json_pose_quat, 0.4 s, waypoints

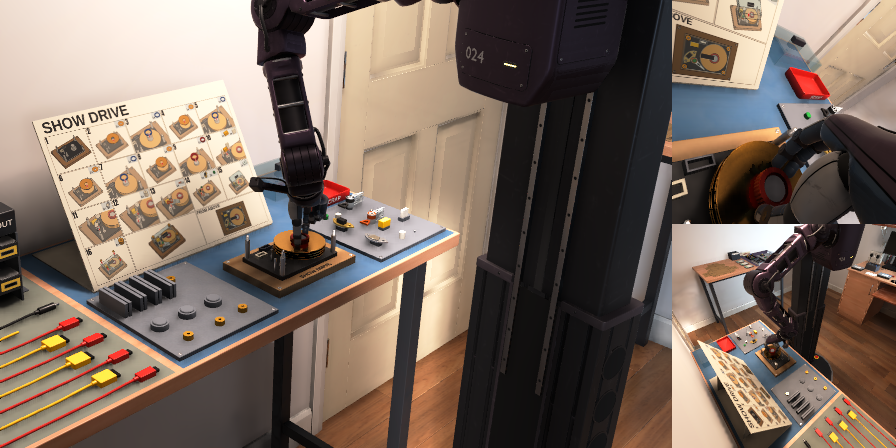R 118 -404 57, -2 -2 -100, -71 -70 2, 32, tips 13 16 104, 20 60 105, 6 61 105, -9 34 55, -18 33 50. Base. Camera 1024 763 754, -59 -69 -41, -78 63 6
{"arm": {"position": [0.118, -0.404, 0.057], "rotation": [0.010, 0.922, -0.386, -0.004], "gripper": 0.032, "thumb": [0.013, 0.016, 0.104], "index": [0.020, 0.060, 0.105], "middle": [0.006, 0.061, 0.105], "ring": [-0.009, 0.034, 0.055], "little": [-0.018, 0.033, 0.050]}, "base": [0.000, 0.000, 0.000]}

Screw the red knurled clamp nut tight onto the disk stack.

{"arm": {"position": [0.118, -0.405, 0.058], "rotation": [0.010, 0.919, -0.394, -0.005], "gripper": 0.016, "thumb": [0.013, 0.024, 0.103], "index": [0.020, 0.057, 0.105], "middle": [0.006, 0.057, 0.105], "little": [-0.017, 0.033, 0.049]}}
